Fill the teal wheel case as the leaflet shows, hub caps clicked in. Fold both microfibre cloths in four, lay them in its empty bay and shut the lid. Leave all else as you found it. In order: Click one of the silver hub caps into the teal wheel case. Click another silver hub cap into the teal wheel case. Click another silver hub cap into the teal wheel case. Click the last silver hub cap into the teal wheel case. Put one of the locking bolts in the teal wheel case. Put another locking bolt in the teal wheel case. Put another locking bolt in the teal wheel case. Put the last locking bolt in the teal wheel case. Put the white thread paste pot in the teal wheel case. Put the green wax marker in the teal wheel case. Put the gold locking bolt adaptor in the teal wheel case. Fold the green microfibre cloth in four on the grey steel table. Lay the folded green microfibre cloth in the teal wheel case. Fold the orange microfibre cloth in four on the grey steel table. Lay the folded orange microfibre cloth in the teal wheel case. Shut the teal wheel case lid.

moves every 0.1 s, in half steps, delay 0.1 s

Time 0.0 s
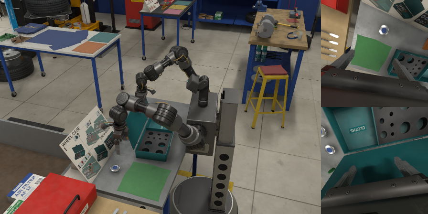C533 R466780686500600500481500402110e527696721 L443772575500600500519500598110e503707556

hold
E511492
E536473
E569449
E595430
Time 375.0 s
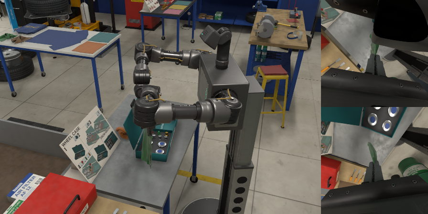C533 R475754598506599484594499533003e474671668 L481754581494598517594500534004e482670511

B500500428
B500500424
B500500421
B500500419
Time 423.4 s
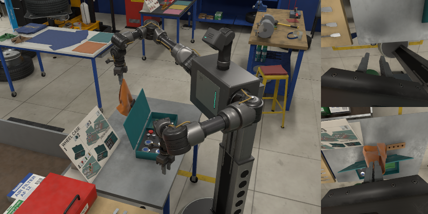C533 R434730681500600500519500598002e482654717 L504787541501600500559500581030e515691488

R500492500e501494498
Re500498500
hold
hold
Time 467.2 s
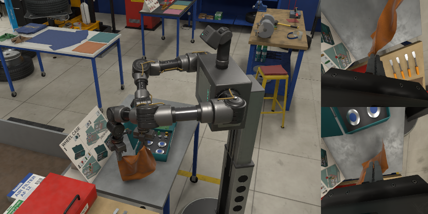C533 R474782581500600500596500472002e471684634 L441781558500600500556500417002e485686523

R510538486 L509512488
R510538486 L509514488
R512538484 L512516486
R513536482498500500500 L512518484
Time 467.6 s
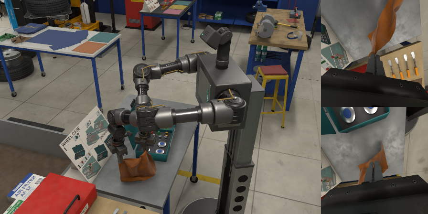C533 R476789578500600500596500472002e472690631 L442783556500600500556500417002e485688520

R513534481 L513522481
R513532479500500500500 L515524479
R516532477 L516526477
R516530477 L516528475
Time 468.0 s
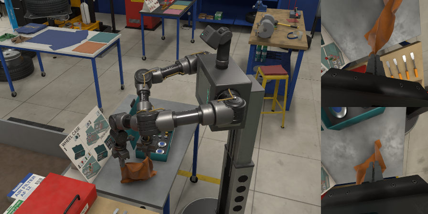C533 R478797574500600500596500472002e474696626 L445788552500600500556500417002e486691516

R518530478 L516528477
R516530477 L516526477
R518530478e517536480 L518528478
R516530477e519540482 L518528478
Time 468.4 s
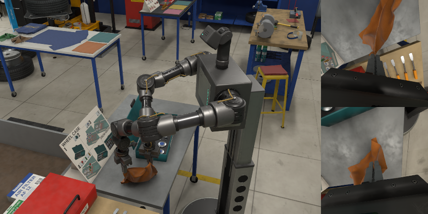C533 R482803570500600500596500473002e478702621 L448793547500600500556500417002e487694511

R516530477e521542482 L516528477
R516530477e523540483 L516528477
R515532479e523538483 L516532477
R515532481 L513532482
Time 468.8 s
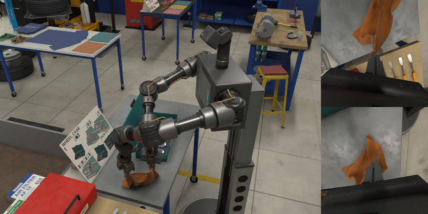C533 R485810565500600500596500473002e482710617 L452800542500600500556500417002e489697506

R509528488 L510536486
R506524491 L506538491
R503522495e513526497 L503540495
R503522497e513528499 L503540497
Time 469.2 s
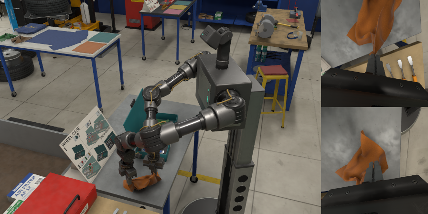C533 R487816561500600500596500472002e486716614 L454807539500600500556500417002e490702505

R503520497e513526499 L503538497
R503518497e511522498 L503534497
R503514497e510518500 L503528497
R502510499e506512499 L500520498
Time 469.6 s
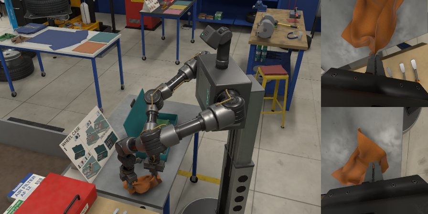C533 R488820561500600500596500473002e488721613 L454815538500600500556500417002e491708506

R502506500e504508501
L500502500
hold
hold
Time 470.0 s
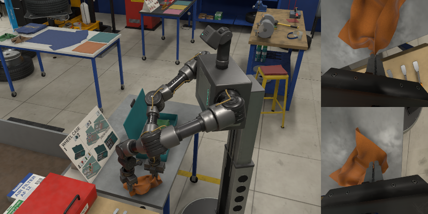C533 R488822560500600500596500473002e489723613 L454818538500600500556500417002e491710507

R500502500 L502506500
R500504500500500500513 L500510500498500500513
L500510500
R500502500500500500529 L500506500500500500528
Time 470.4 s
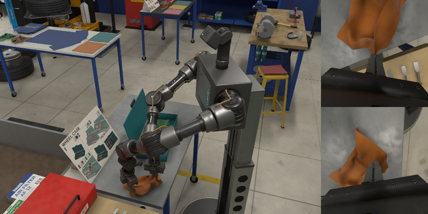C533 R488822560500600500596500473002e489723613 L454819538500600500556500417004e491711508

R500498500 L502502500
R500494500500500500521 L502496500500500500509
R500478500 L500482500
R500464500500498500500 L500470500
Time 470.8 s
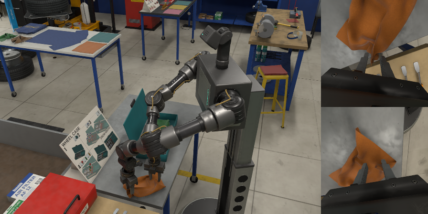C533 R488822560500600500596500473040e489723613 L454819538500600500556500417034e491711508

R500464502500492500500 L499468504500502500500e496472493
R503474505500482500500 L498474508500504500500e494476501
R502472507500472500500 L496476509500508500500
R504466509500464500497 L495472511500510500500
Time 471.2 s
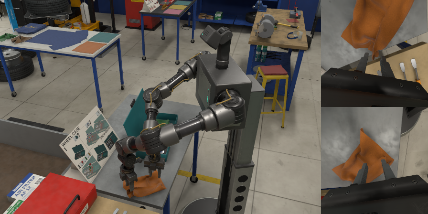C533 R488815561500600500598500481040e487719615 L454813539500600500555500416034e491706507

R502464509500460500500 L495468513500510500500
R503466511500460498500 L492468515500510500500
R504468516500462498500 L492472517500510500500
R504472517500460500500 L492476517500508500500
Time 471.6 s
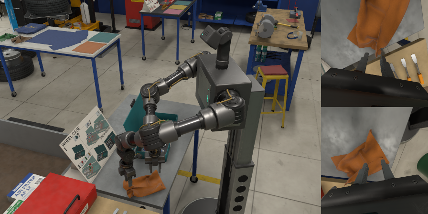C533 R489808563500600500600500509037e483713617 L453807541500600500548500412034e489702507

R504482516500460500500 L492482517500508500500
R503488513500460500500 L492488515500510500500
R503494513500462500500 L492494515500510500500
R501494513500460500500 L492494515500510500500
